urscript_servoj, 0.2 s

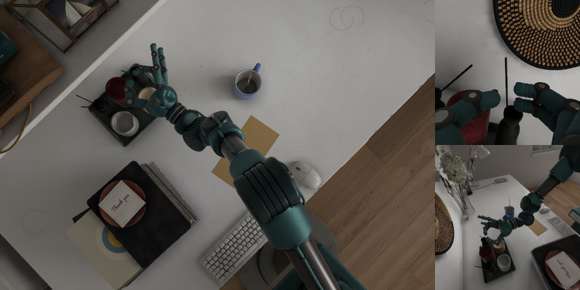R joints 12 56 96 -32 -57 51, 862 -58 182, 100 9 -1, 9 -98 20, 15, tips 0 -18 129, 35 102 129, 12 15 131, -12 15 131, -35 102 129. Camera 500 -31 1341, 5 -5 -100, -70 -71 0
servoj([0.2093, 0.9755, 1.6679, -0.5651, -0.9891, 0.8831])
rq_move(225)
set_thumb([0.000, -0.018, 0.129])
set_index([0.035, 0.102, 0.129])
set_middle([0.012, 0.015, 0.131])
set_ring([-0.012, 0.015, 0.131])
set_little([-0.035, 0.102, 0.129])

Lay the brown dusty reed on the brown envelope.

servoj([0.2016, 0.9813, 1.6311, -0.5236, -0.9604, 0.9318])
set_index([0.035, 0.103, 0.129])
set_little([-0.035, 0.103, 0.129])
